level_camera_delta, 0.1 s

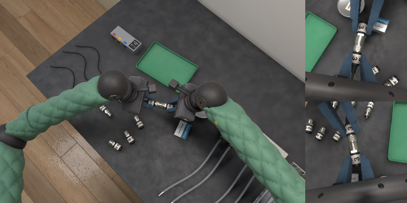R 52 923 311, -48 86 15, 25 -3 97, 19. L -17 923 327, 49 87 5, -23 19 -95, 18. Camera 1031, -1 94 34, 100 1 0

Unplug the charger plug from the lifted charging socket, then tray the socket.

R500500500500500500481 L493500502500500500483
